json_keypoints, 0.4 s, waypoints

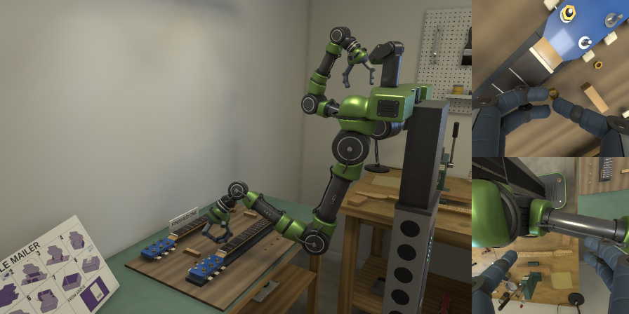R 222 -273 1547, -17 4 -98, 99 0 -17, 90, tips 0 -54 146, 12 53 147, -12 53 147. L 540 370 938, 5 4 -100, 71 70 7, 2, tips 0 11 128, 12 -10 131, -12 -6 130. Base. Camera -280 1441 1672, 54 -79 -27, -82 -57 1
{"right": {"points": [242.4, -278.7, 1665.5, 167.7, -273.6, 1556.8, 276.0, -273.3, 1538.0], "thumb": [0.0, -54.0, 145.8], "index": [11.5, 53.0, 146.8], "middle": [-11.5, 53.0, 146.8]}, "left": {"points": [534.0, 365.7, 1057.7, 548.2, 378.1, 938.7, 532.6, 362.6, 937.3], "thumb": [0.0, 11.0, 128.1], "index": [11.5, -10.0, 130.7], "middle": [-11.5, -6.2, 129.6]}, "base": [0.0, 0.0, 0.000]}

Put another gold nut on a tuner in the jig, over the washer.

{"right": {"points": [242.6, -278.0, 1665.6, 167.8, -273.0, 1556.9, 276.3, -272.6, 1538.0], "thumb": [0.0, -54.3, 145.8], "index": [11.5, 52.6, 146.8], "middle": [-11.5, 52.6, 146.8]}, "left": {"points": [515.8, 438.6, 1057.5, 529.5, 451.7, 938.5, 515.2, 437.0, 937.0], "thumb": [0.0, 9.9, 127.9], "index": [11.5, -7.4, 129.4], "middle": [-11.5, -7.0, 129.5]}, "base": [0.0, 0.1, 0.000]}
